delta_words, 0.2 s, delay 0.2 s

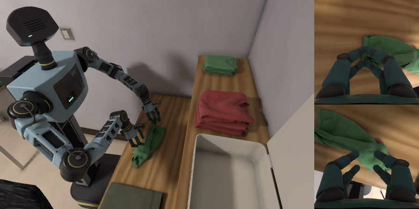R -139 830 602, 36 93 2, 6 -1 -100, 30, tips 19 -23 131, 19 23 131, -19 23 131, -19 -24 131. L -45 857 784, 39 85 -36, -30 -25 -92, 0, tips 19 3 131, 19 -6 133, -19 -12 130, -19 2 131. Base. Camera 921, -3 67 74, 100 5 0

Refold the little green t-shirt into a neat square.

R left 9 away 11 ccw 3 tipleft 1 open 1t500500500i500500500m500500500r500500500 L right 0t500473482i500542466m500536475r500464470 B500500500
